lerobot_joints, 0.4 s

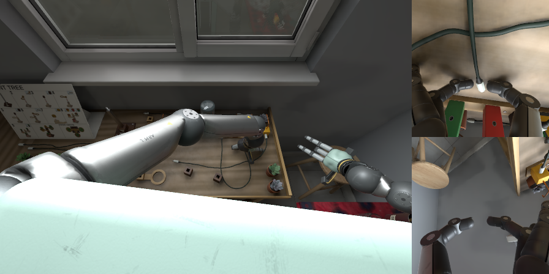R joints 75 94 -125 126 6 -41 13, 442 -459 940, 68 -15 -72, 34 93 12, 21, tips 0 -20 129, 23 103 129, 0 19 131, -23 98 133. L joints 60 -20 -109 41 -56 -27 71, 510 -149 761, 27 1 -96, -19 98 -4, 20, tips 0 19 128, 23 -103 129, 0 -19 131, -23 -102 129. Torso joints 846. Base. Camera 118 4 1555, 48 6 -87, 12 -99 0
{"right_j1.pos": 74.8, "right_j2.pos": 94.4, "right_j3.pos": -125.0, "right_j4.pos": 125.6, "right_j5.pos": 5.5, "right_j6.pos": -40.6, "right_j7.pos": 13.5, "right_grip.pos": 17, "right_thumb_x.pos": 0.0, "right_thumb_y.pos": -20.1, "right_thumb_z.pos": 128.6, "right_index_x.pos": 23.0, "right_index_y.pos": 102.6, "right_index_z.pos": 129.0, "right_middle_x.pos": 0.0, "right_middle_y.pos": 18.5, "right_middle_z.pos": 130.5, "right_ring_x.pos": -23.0, "right_ring_y.pos": 97.8, "right_ring_z.pos": 133.4, "left_j1.pos": 59.5, "left_j2.pos": -20.0, "left_j3.pos": -109.2, "left_j4.pos": 40.7, "left_j5.pos": -55.5, "left_j6.pos": -26.8, "left_j7.pos": 71.3, "left_grip.pos": 16, "left_thumb_x.pos": 0.0, "left_thumb_y.pos": 19.4, "left_thumb_z.pos": 127.9, "left_index_x.pos": 23.0, "left_index_y.pos": -102.6, "left_index_z.pos": 129.0, "left_middle_x.pos": 0.0, "left_middle_y.pos": -18.8, "left_middle_z.pos": 130.7, "left_ring_x.pos": -23.0, "left_ring_y.pos": -102.2, "left_ring_z.pos": 129.1, "t1.pos": 846.2, "forward.pos": 0.0, "left.pos": 0.0, "turn_left.pos": 0.0}

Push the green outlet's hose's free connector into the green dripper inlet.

{"right_j1.pos": 74.9, "right_j2.pos": 94.3, "right_j3.pos": -124.9, "right_j4.pos": 125.4, "right_j5.pos": 5.2, "right_j6.pos": -40.5, "right_j7.pos": 13.7, "right_grip.pos": 16, "right_thumb_x.pos": 0.0, "right_thumb_y.pos": -20.7, "right_thumb_z.pos": 128.6, "right_index_x.pos": 23.0, "right_index_y.pos": 102.4, "right_index_z.pos": 129.2, "right_middle_x.pos": 0.0, "right_middle_y.pos": 18.9, "right_middle_z.pos": 130.7, "right_ring_x.pos": -23.0, "right_ring_y.pos": 102.4, "right_ring_z.pos": 128.7, "left_j1.pos": 58.9, "left_j2.pos": -20.6, "left_j3.pos": -109.7, "left_j4.pos": 39.0, "left_j5.pos": -54.6, "left_j6.pos": -26.3, "left_j7.pos": 70.3, "left_grip.pos": 9, "left_thumb_x.pos": 0.0, "left_thumb_y.pos": 15.4, "left_thumb_z.pos": 128.9, "left_index_x.pos": 23.0, "left_index_y.pos": -102.1, "left_index_z.pos": 129.3, "left_middle_x.pos": 0.0, "left_middle_y.pos": -13.7, "left_middle_z.pos": 130.6, "left_ring_x.pos": -23.0, "left_ring_y.pos": -102.3, "left_ring_z.pos": 129.0, "t1.pos": 845.8, "forward.pos": 0.0, "left.pos": 0.0, "turn_left.pos": 0.0}
